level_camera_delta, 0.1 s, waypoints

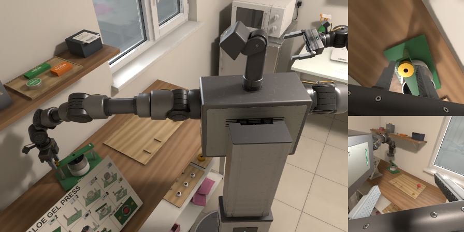R 472 599 1089, -99 15 -2, -8 -38 92, 110. L -656 1011 835, 0 100 0, -10 0 100, 42. Base. Camera 1156, -5 66 75, 100 7 0

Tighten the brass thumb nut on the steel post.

R501500499 L501501499500393499500 B500500500
